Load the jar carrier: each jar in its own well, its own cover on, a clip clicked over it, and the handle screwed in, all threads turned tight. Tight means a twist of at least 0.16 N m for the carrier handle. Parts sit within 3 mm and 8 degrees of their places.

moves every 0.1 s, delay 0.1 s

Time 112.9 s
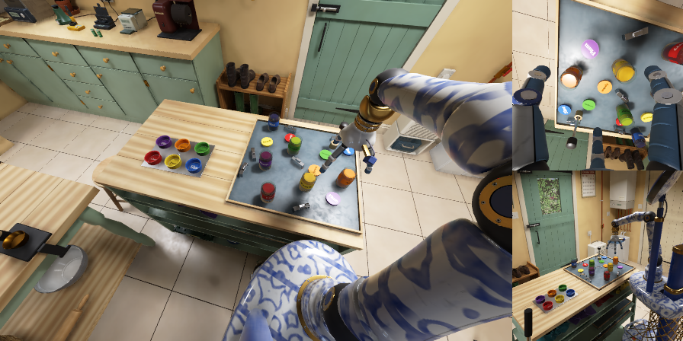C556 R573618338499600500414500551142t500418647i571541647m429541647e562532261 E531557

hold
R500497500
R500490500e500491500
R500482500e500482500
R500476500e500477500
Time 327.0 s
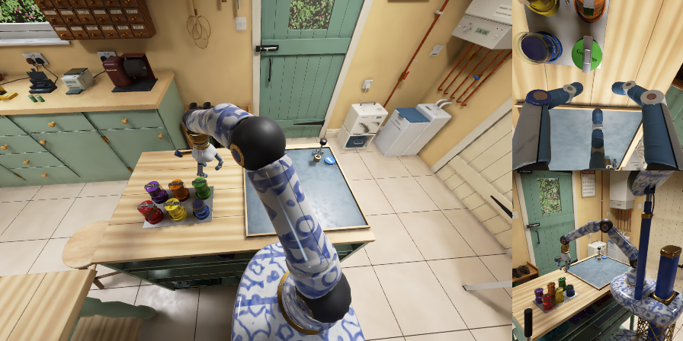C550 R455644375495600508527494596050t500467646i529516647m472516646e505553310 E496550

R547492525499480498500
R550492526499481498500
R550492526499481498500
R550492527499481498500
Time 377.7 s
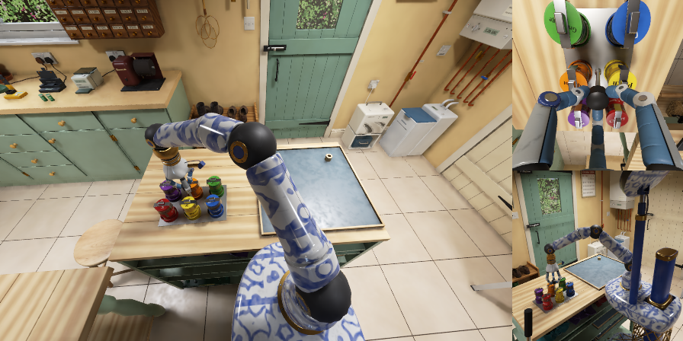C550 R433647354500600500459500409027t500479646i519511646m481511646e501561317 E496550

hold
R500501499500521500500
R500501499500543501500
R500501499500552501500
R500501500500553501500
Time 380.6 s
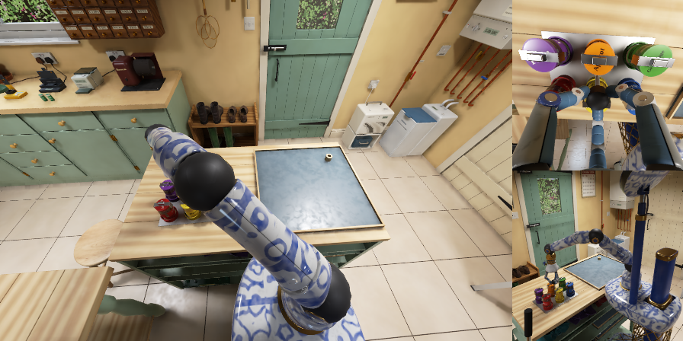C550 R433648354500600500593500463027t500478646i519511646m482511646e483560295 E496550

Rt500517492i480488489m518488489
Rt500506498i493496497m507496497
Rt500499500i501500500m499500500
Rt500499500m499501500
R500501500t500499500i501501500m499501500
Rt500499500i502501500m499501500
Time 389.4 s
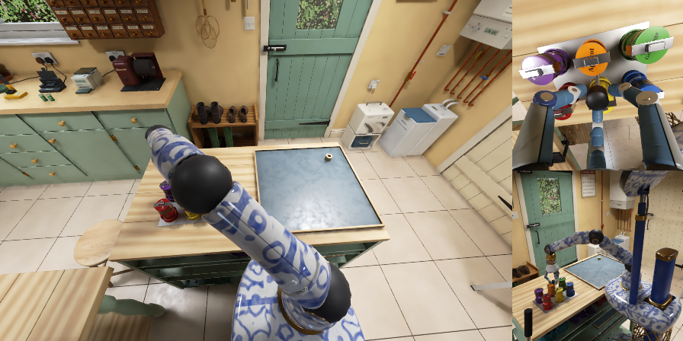C550 R433648354500600501581500442041t500471647i524514647m475514646e481560294 E496550

hold
hold
R500500500499478499500
R500500500499456499500
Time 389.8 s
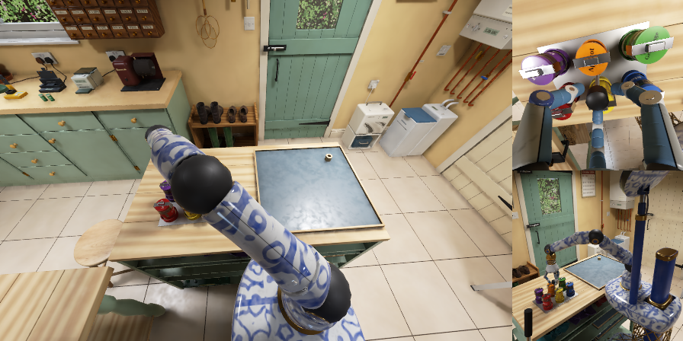C550 R433648354500600500583500444046t500469647i527516647m474516646e481560294 E496550

R500500501500448499500
R501499500500447500500
R501499500500447500500
R500499500500447499500
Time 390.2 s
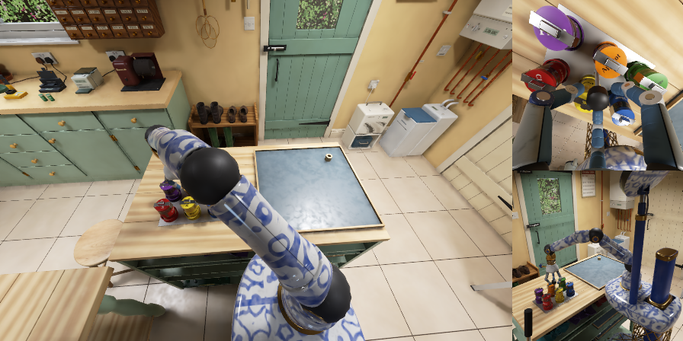C550 R433648354501600500598499517046t500469647i527516647m474516646e484559297 E496550

R500500500500447499500
R500500500500447499500
R501500500499447499500
R500499500499447499500
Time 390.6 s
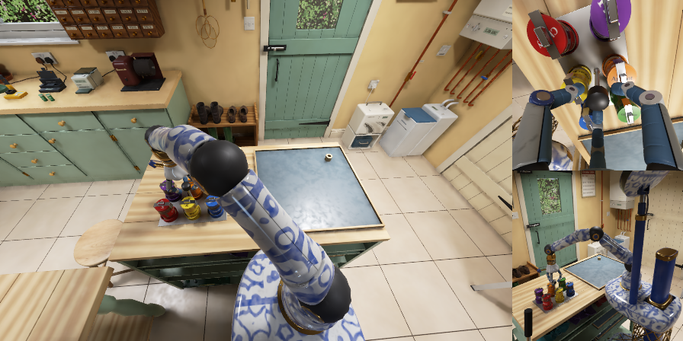C550 R433648354501600501558499582046t500469647i527516647m474516646e488558300 E496550

R500500500500447499500
R500500500500447500500
R500500500499447499500
R500499500499447499500
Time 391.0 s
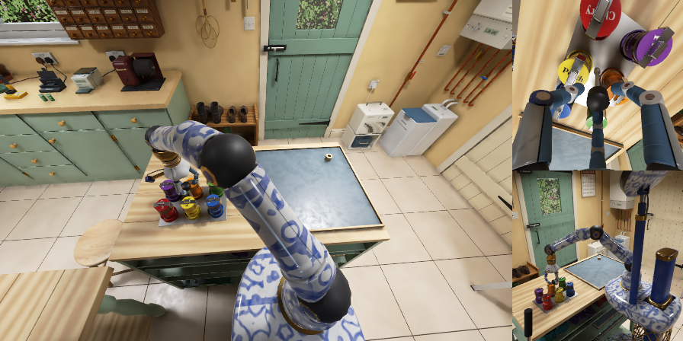C550 R433648354500600501483499599046t500469647i527516647m474516646e491558304 E496550

R500500500500447499500
R500500500500447499500
R500500500500447499500
R500500500499447499500
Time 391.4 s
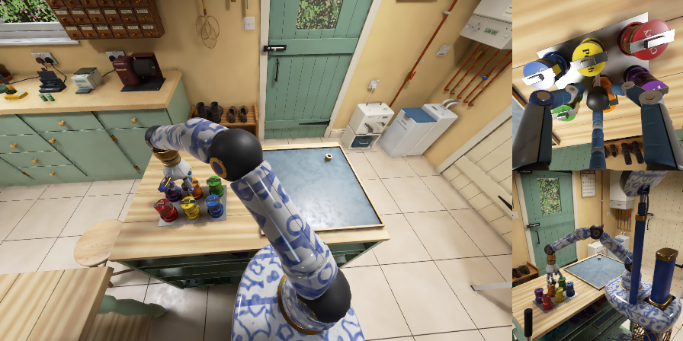C550 R433648354500600501419500558046t500469647i527516647m474516646e494558308 E496550

R500500500499447499500
R500500500500447499500
R500500500500447500500
R500499499499448499500
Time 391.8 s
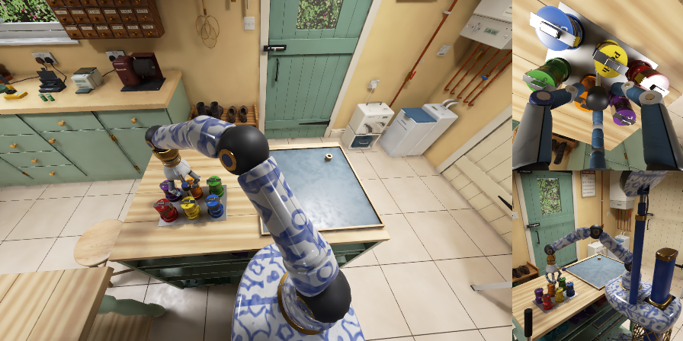C550 R433649354500600501401500484046t500469647i527516647m474516646e498559312 E496550

R500499500499447499500
R500500500500447499500
R501501500500447499500
R501500500500447499500t500503500i497498500m502499500
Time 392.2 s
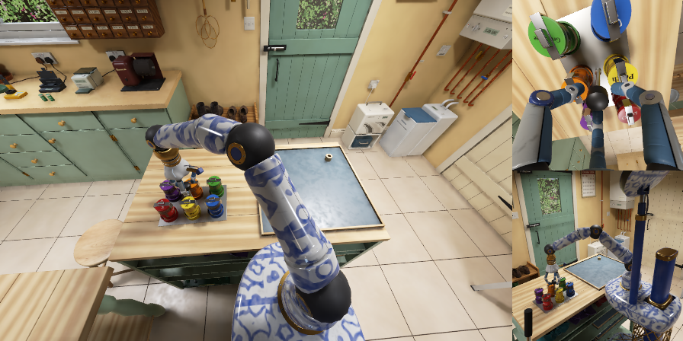C550 R433648354500600501442501419046t500469647i527516647m474516646e501561316 E496550

R500500500500447500500t500509500i492495500m507496501
R500500500500451500500t500512500i489494500m510494501
R500499500500469499500t500502499i498499499m502498499
R500499499500488500500t500506497i492496496m507496496
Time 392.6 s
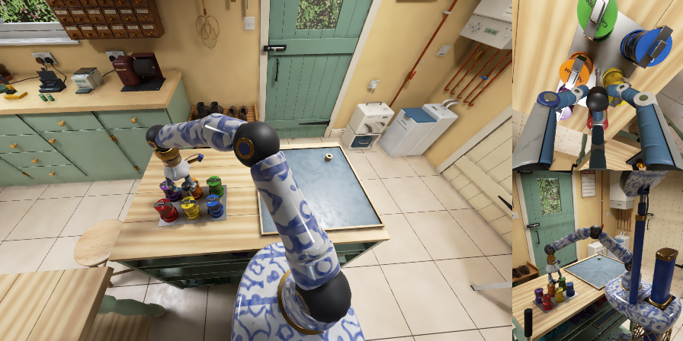C550 R433648354500600501510501400031t500477647i520512647m479512648e503563320 E496550

R500500499500498500500t500514493i483489490m517491490
Rt500521490i475485485m524487486
Rt500521490i476485485m524487486
Rt500520490
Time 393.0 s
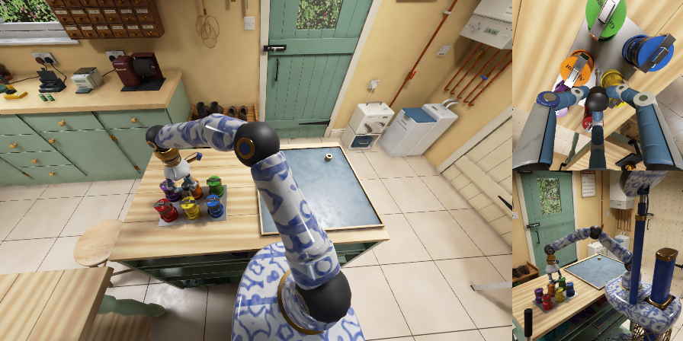C550 R433649354500600501514500401028t500478646i519511646m481511645e504563321 E496550

hold
R500499500500504500500
R500499500500522500500
R500499499500541501500
R500499499500551501500
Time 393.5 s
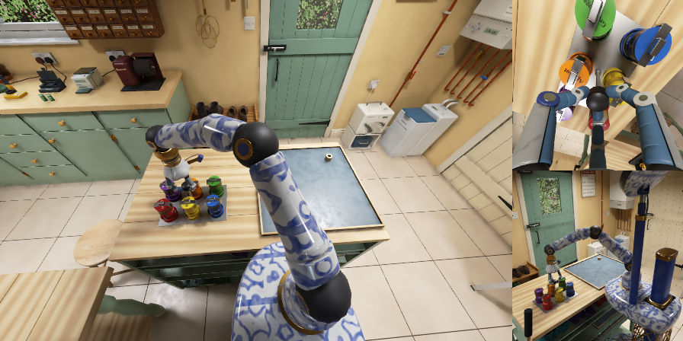C550 R433649354500600500493500400027t500478646i519511646m481511645e503563320 E496550

R500499499500553501500
R500499499500554501500
R501499499500553501500
R500499499500553501500
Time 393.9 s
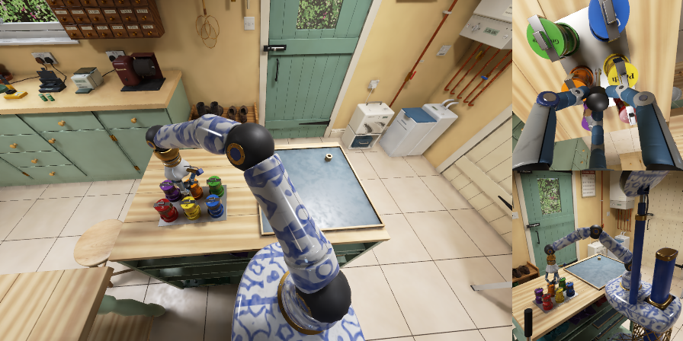C550 R433649354500600500425500434027t500478646i519511646m481511645e500561316 E496550

R500499499500553501500
R500499499500553501500
R500499499501553501500
R500499500501554501500
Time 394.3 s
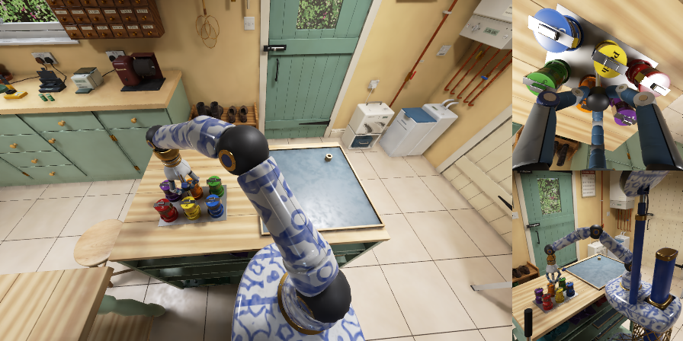C550 R433649354500600501400500506027t500478646i519511646m481511645e497559312 E496550

R500499500500553501500
R500499500500553501500
R500499499501553501500
R500499499501553501500
